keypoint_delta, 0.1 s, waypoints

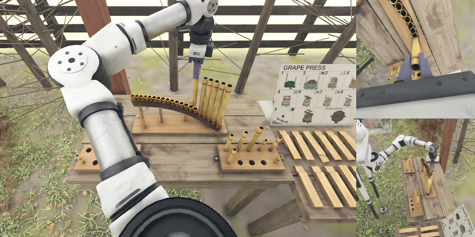R 69 352 529, 0 100 1, 24 -1 97, 17. Base. Head 0 49. Camera 630, 0 75 66, 100 0 0

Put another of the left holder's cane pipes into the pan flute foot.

R502502500504500516496500483 B500500500 E496500
